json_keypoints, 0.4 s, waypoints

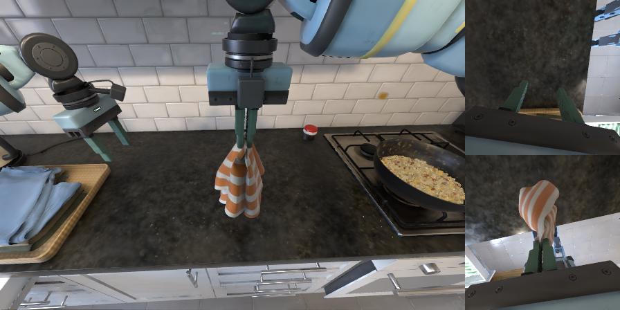R 387 -22 1227, -8 0 -100, 5 -100 0, 4. L 478 296 1132, -2 -14 -99, -98 19 0, 55. Base. Head 0 42. Camera 142 -1 1411, 74 0 -67, 0 -100 0
{"right": {"points": [396.7, -22.2, 1346.3, 386.9, -9.9, 1226.7, 388.0, -34.2, 1226.6]}, "left": {"points": [481.3, 312.9, 1251.3, 441.7, 303.4, 1132.4, 515.2, 289.5, 1132.6]}, "base": [0.0, 0.0, 0.000], "head": [0.001, 0.732]}

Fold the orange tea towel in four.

{"right": {"points": [353.9, -37.8, 1335.6, 350.4, -24.5, 1215.7, 351.6, -51.1, 1215.6]}, "left": {"points": [482.0, 313.5, 1250.5, 442.3, 304.1, 1131.6, 515.8, 290.2, 1131.7]}}
